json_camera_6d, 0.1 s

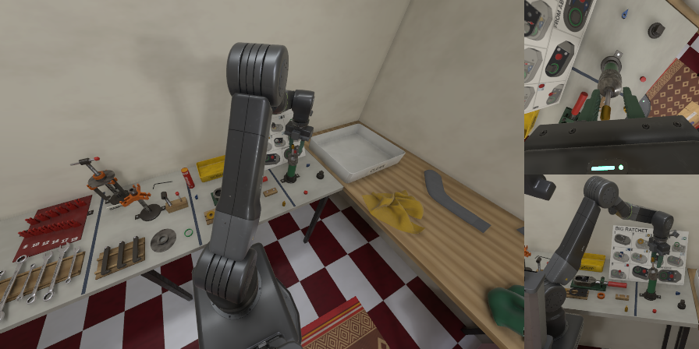R 157 -121 818, 0 69 73, 87 36 -34, 36. Camera 719, 0 -69 -72
{"arm": {"position": [0.157, -0.121, 0.818], "rotation": [0.497, -0.630, 0.597, 0.868, 0.360, -0.342], "gripper": 0.036}}

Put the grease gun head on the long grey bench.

{"arm": {"position": [0.157, -0.121, 0.819], "rotation": [0.497, -0.631, 0.596, 0.868, 0.361, -0.342], "gripper": 0.066}}
